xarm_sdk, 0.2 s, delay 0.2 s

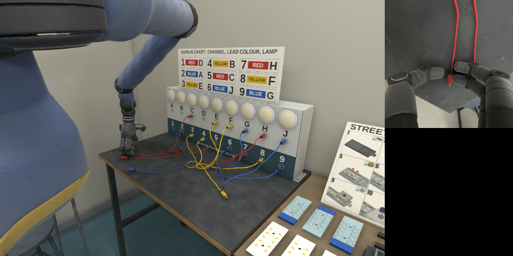R 758 158 7, -1 6 -100, -98 -19 0, 18, tips 0 -21 157, 15 19 159, -15 19 160. Base. Camera -148 -495 511, 89 31 -33, 32 -95 -1
arm.set_servo_cartesian([758.3, 157.6, 7.4, -180.0, 3.2, -79.1])
arm.set_gripper_position(100)
arm.move_thumb(0.0, -21.2, 157.4)
arm.move_index(15.2, 19.1, 159.3)
arm.move_middle(-15.2, 19.2, 159.6)
base.move(0.0, 0.0, 0.0)

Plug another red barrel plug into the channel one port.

arm.set_servo_cartesian([764.4, 156.8, 3.9, -180.0, 6.5, -79.1])
arm.set_gripper_position(91)
arm.move_thumb(0.0, -20.1, 158.4)
arm.move_index(15.2, 19.0, 160.2)
arm.move_middle(-15.2, 18.7, 160.4)
base.move(-0.1, 0.2, 0.1)
